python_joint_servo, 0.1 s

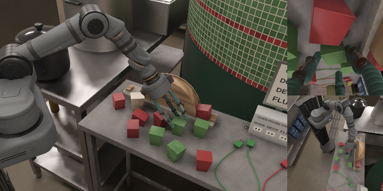R joints -74 84 59 86 -84 29 75, 631 -75 73, 36 -49 -79, 46 83 -30, 58. Torso joints 935. Base. Camera 95 -693 819, 40 68 -62, 87 -49 3
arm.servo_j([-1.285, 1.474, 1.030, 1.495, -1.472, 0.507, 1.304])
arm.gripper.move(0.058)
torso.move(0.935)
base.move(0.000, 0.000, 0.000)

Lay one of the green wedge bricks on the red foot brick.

arm.servo_j([-1.290, 1.480, 1.024, 1.498, -1.473, 0.504, 1.305])
arm.gripper.move(0.047)
